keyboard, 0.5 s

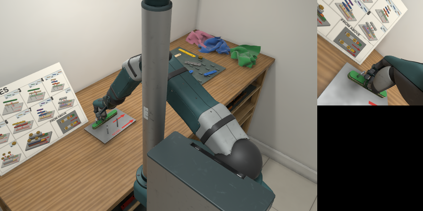R -236 883 962, -2 100 5, -65 -5 76, 1, tips 15 38 123, 23 54 125, 6 54 123. Base. Camera 924, 2 64 77, 100 -3 0

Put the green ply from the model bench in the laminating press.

> z17 thumb -1 -15 3 index 1 15 2 middle 1 11 2
